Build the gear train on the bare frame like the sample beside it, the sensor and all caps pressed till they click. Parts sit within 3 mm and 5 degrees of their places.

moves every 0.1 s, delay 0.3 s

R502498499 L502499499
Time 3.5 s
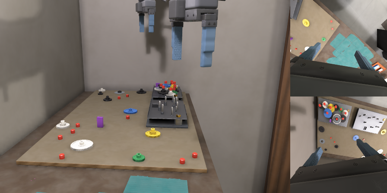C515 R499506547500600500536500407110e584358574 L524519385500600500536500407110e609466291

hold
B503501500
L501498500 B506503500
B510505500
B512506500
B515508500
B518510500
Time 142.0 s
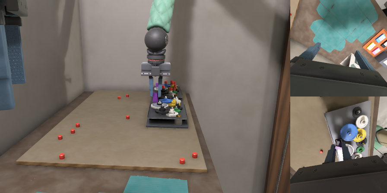C515 R509567494500600500600500493020e540400546 L464519318500600500536499407110e549466224

R501503500
R501505499
R502504499
R502502500
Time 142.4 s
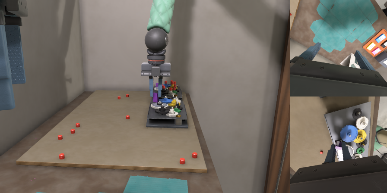C515 R509568495500600500600500493020e539401546 L464519318500600500536500407110e549466224

hold
hold
R501504498
R501507496
R501508496
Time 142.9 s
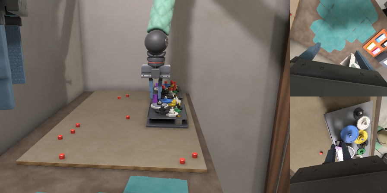C515 R509569495500600500600501493020e539402546 L464519318500600500536500407110e549466224

hold
hold
hold
R501504500
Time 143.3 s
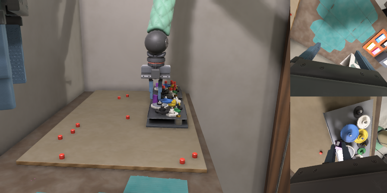C515 R509569493499600501600501494020e539404547 L464519318500600500536500407110e549466224

R501502500
R502501500
hold
hold
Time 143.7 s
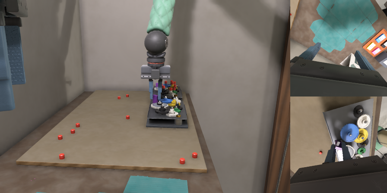C515 R508569493500600500600500493020e539404547 L464519318500600500536500407110e549466224

R503501501
R502501501
hold
R501501501
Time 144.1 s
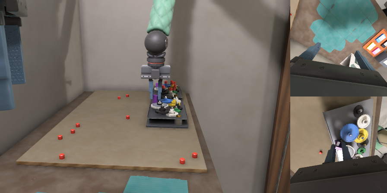C515 R509569493499600500600501493020e539404547 L464519318500600500536500407110e549466224

R501501500
hold
R502502500
R502504501
R502506501
hold
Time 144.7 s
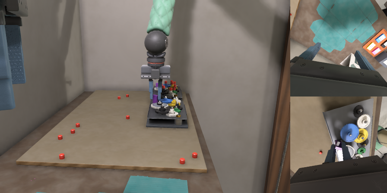C515 R509569493500600500600500493020e539404547 L464519318500600500536500407110e549466224

hold
hold
R502501501
R502496501
